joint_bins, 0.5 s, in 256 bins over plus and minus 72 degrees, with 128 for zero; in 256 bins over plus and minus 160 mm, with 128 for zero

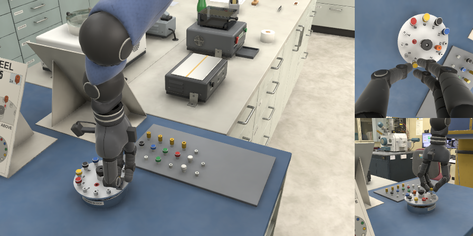R joints 97 -3 -128 75 -60 14 -109, 817 108 81, 1 -10 -100, 15 -98 10, 4, tips 0 -14 176, 15 16 178, -15 9 177. Torso joints 876. Base. Camera 490 667 659, 27 -79 -55, -95 -32 0

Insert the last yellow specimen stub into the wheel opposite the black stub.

127 128 128 127 129 127 128 1 128 128 128 128 128 128 128 128 128 128 128 128 128
